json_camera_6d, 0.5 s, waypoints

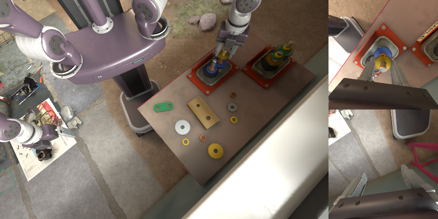R -437 127 622, 8 33 94, 91 -42 7, 94. L 247 -233 610, 8 34 94, 94 29 -19, 42. Base. Camera 1453, -8 -33 -94
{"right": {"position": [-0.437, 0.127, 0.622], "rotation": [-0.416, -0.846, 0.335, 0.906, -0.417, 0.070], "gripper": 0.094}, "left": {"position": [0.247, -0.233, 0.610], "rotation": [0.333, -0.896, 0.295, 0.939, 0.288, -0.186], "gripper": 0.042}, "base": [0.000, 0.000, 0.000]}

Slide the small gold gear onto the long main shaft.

{"right": {"position": [-0.436, 0.127, 0.621], "rotation": [-0.415, -0.846, 0.334, 0.906, -0.417, 0.070], "gripper": 0.094}, "left": {"position": [0.249, -0.221, 0.641], "rotation": [0.333, -0.895, 0.295, 0.939, 0.288, -0.188], "gripper": 0.032}, "base": [0.000, 0.000, -0.001]}
